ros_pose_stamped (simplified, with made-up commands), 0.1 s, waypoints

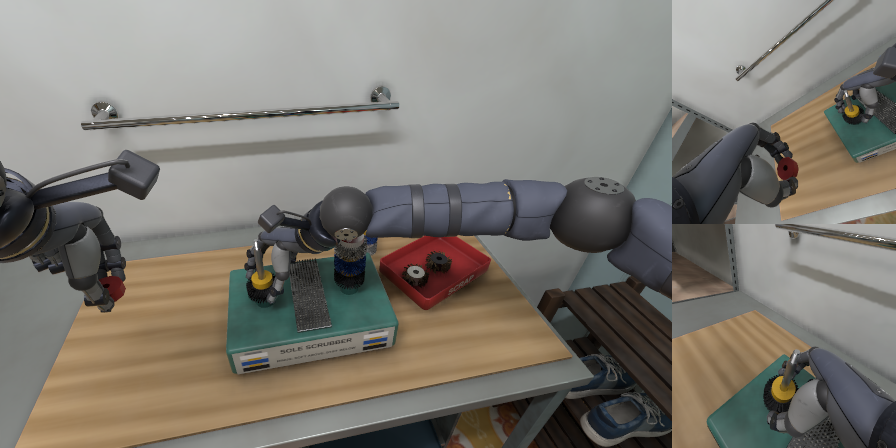R 582 261 125, -13 41 -90, 95 30 -1, 52, tips 14 13 124, 24 80 125, 6 81 125, -10 43 56, -22 42 51. L 467 430 284, 0 0 -100, -100 -6 0, 25, tips 15 -26 124, 24 -66 125, 6 -65 125, -10 -43 56, -22 -42 51. Base. Camera 131 268 576, 77 -23 -60, -29 -96 0
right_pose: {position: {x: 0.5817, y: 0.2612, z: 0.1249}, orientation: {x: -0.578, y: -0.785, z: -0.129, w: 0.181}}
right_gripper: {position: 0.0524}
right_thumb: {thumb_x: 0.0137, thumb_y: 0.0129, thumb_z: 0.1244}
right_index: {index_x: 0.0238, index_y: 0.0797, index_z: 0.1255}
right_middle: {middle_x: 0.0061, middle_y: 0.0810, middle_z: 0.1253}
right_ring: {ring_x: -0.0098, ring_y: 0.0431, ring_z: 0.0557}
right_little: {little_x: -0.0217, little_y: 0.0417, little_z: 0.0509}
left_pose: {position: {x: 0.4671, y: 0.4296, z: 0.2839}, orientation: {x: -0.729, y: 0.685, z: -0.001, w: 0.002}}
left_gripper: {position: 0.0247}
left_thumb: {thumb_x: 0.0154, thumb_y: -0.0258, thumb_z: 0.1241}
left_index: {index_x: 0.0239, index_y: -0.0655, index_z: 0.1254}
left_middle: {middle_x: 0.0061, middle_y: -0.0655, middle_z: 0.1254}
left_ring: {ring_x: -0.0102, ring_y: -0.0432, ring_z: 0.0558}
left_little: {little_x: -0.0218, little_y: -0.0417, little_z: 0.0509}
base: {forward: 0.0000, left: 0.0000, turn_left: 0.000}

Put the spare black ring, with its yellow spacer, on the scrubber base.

right_pose: {position: {x: 0.5827, y: 0.2579, z: 0.1297}, orientation: {x: -0.581, y: -0.783, z: -0.134, w: 0.180}}
right_gripper: {position: 0.0588}
right_thumb: {thumb_x: 0.0137, thumb_y: 0.0089, thumb_z: 0.1244}
right_index: {index_x: 0.0238, index_y: 0.0837, index_z: 0.1255}
right_middle: {middle_x: 0.0061, middle_y: 0.0850, middle_z: 0.1253}
right_ring: {ring_x: -0.0099, ring_y: 0.0433, ring_z: 0.0555}
right_little: {little_x: -0.0207, little_y: 0.0400, little_z: 0.0524}
left_pose: {position: {x: 0.4673, y: 0.4300, z: 0.2838}, orientation: {x: -0.733, y: 0.680, z: -0.001, w: 0.003}}
left_gripper: {position: 0.0101}
left_thumb: {thumb_x: 0.0165, thumb_y: -0.0387, thumb_z: 0.1211}
left_index: {index_x: 0.0227, index_y: -0.0577, index_z: 0.1234}
left_middle: {middle_x: 0.0061, middle_y: -0.0609, middle_z: 0.1240}
left_ring: {ring_x: -0.0097, ring_y: -0.0420, ring_z: 0.0558}
left_little: {little_x: -0.0214, little_y: -0.0416, little_z: 0.0508}
base: {forward: -0.0002, left: 0.0000, turn_left: 0.000}
